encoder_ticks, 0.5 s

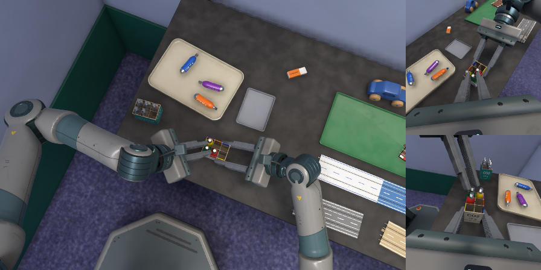R joints 29 29 -28 106 -96 82 -49, 544 -66 37, -3 79 -61, 100 4 0, 49. L joints 56 30 -71 134 -142 82 46, 524 -13 95, 47 -46 -76, -71 -71 -1, 17. Torso joints 679. Camera 366 -73 1050, 20 8 -98, 38 -92 0
2380,2383,1727,3253,953,2981,1486,49,2687,2389,1245,3569,433,2986,2575,17,679

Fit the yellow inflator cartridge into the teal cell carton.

2379,2383,1727,3252,953,2981,1486,44,2742,2327,1267,3526,502,3105,2655,17,680
